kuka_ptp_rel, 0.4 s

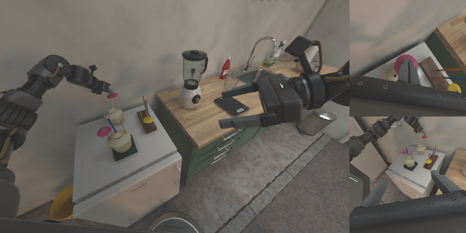R joints 118 60 -79 144 -38 13 -54, 367 -108 453, 23 84 -50, 97 -26 0, 110. L joints 79 48 -56 67 -70 -19 -93, 734 449 245, 63 -11 -77, -16 -99 0, 2. Torso joints 792. Camera 131 6 641, 72 5 -70, 7 -100 0

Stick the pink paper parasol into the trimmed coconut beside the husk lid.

R: PTP_REL {A1 0.13, A2 -0.10, A3 0.05, A4 0.16, A5 -0.02, A6 -0.12, A7 0.25}
L: PTP_REL {A1 -0.94, A2 0.40, A3 -0.01, A4 0.38, A5 0.91, A6 0.14, A7 -0.30}
L: GRIP(0.0)
